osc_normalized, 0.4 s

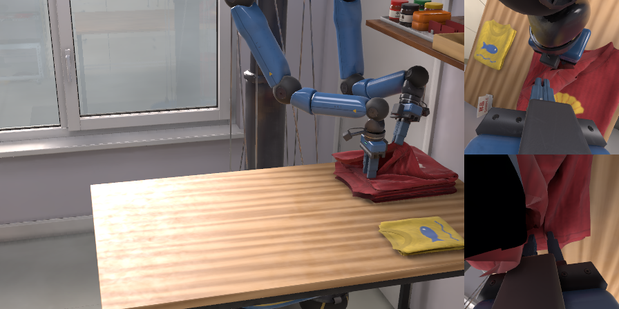R 497 77 69, -4 1 -100, 98 -21 -4, 24. L 514 164 173, 28 -45 -85, -95 -2 -31, 4. Base. Camera 2070 -1130 944, -84 38 -39, 41 91 1

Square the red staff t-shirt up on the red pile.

[0.150, -0.086, 0.123, -0.001, -0.042, 0.088, 0.48, 0.000, 0.000, 0.000, 0.000, 0.000, 0.000, 1.00, 0.000, 0.000, 0.000]
